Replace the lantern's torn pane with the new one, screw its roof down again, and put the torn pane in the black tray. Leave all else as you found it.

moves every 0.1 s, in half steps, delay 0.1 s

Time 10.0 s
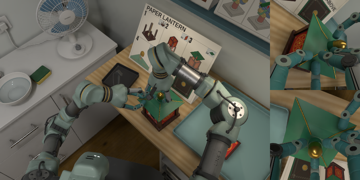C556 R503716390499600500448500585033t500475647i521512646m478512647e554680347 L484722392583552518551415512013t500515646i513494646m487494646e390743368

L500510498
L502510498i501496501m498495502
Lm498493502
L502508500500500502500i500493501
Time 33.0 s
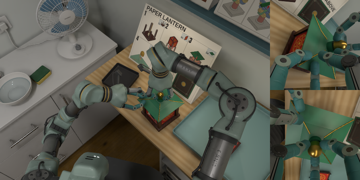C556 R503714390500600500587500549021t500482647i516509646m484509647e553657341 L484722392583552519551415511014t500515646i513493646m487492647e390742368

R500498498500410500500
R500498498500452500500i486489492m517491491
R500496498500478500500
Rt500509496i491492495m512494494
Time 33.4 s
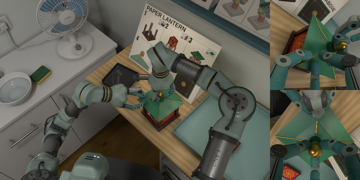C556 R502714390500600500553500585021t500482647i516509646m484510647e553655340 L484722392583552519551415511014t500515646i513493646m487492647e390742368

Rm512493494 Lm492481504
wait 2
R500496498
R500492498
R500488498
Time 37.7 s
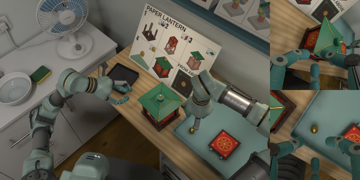C556 R535721367500600501576501434046t500469647i527515646m473516647e585668316 L468714394575564517562423514024t500520646i517490647m483489646e378729373

R415408557498552498500
R386452577500550498500
R373484587500546498500
R375502585500540500500
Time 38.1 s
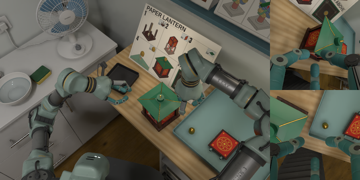C556 R523706376500600500555500416046t500469647i527515646m473516647e574657324 L467714395575564517563423514024t500520646i517490647m483490646e378728373

R388508575500534500500
R410508560502528500500
R434504544502520500500
R459502526502512502500
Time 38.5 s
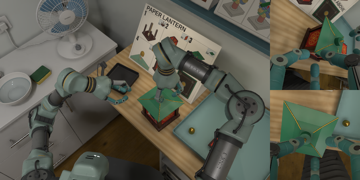C556 R506708388501600499538499408046t500469647i527515646m473516647e557657338 L467714395575564517562423514024t500520646i517490647m483490646e378728373

hold
hold
hold
hold
R501516496
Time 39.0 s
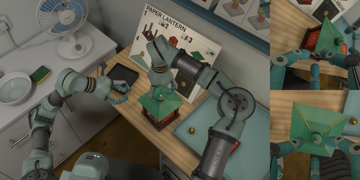C556 R502708390500600500535500406046t500469647i527515646m473516647e552658341 L467714395575564517562423514024t500520646i517490647m483490646e378728373

R501534496
R503550495
R503552495
R501546496
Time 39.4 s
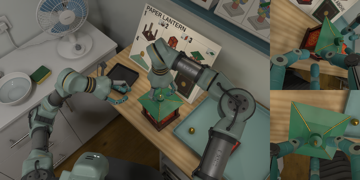C556 R502712390500600500535500406046t500469647i527515646m473516647e553660342 L467714395575564517562423514024t500520646i517490647m483490646e377728373

R501536496t500505499i497498500m505497499
R499522496t500513499i490494500m511493499
Rt500512500m511494500
Rt500510500i490494500m509495500
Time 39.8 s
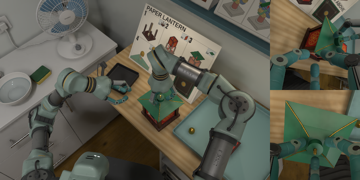C556 R502719390500600500535500406036t500475646i524513647m477513647e555665343 L467714395575564517562423514024t500520646i517490647m483490646e378728373

Rt500504498i494497497m506497497
Rt500511493i485492491m515491490
Rt500519489i476487484m523486483
hold
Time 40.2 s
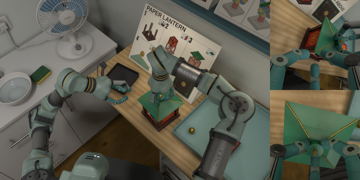C556 R502719390500600500535500406024t500480646i518510646m483510646e555665343 L467714395575564517562423514024t500520646i517490647m483490646e378728373

R502494498i477487486
R502482498t500518490
R502466498m522487486
R502446498
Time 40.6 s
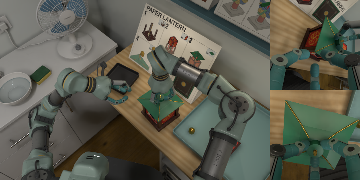C556 R503718390500600500535500406023t500481645i518510645m484509645e555665343 L467714395575564517562423514024t500520646i517490647m483490646e378728373

R499428496
R501416496
R509416491
R542436470
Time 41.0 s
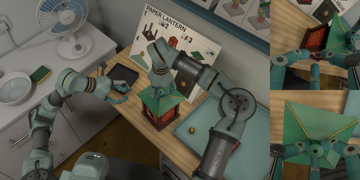C556 R503708390500600500535500406023t500481645i518510645m484509645e553659341 L467714395575564517562423514024t500520646i517490647m483490646e378728373

R581460446500498500500
R616484424
R635496414500496500500
R640502409500496500500e617518404
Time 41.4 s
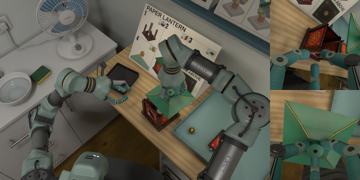C556 R514702383500600500536500407023t500481645i518510645m484509645e561654334 L467714395575564517562423514024t500520646i517490647m483490646e378728373

R639508411500494500500
R641520425
R640536445500494498500 L501498496498502502500
R631562483 L519500489496514511500
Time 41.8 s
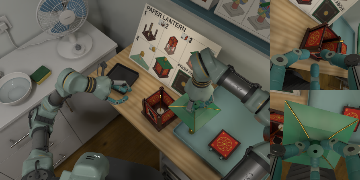C556 R536704370499600501538501408022t500481645i518510645m484509645e579657318 L467714394575564517562423514024t500520646i517490647m483490646e378728373

R618582521500494498500 L542504480491528520500
R603598554 L567508472488544530500
R596602577500494500500 L584512464483554537500
R596598593i478486486m522486486 L593512460481562539500
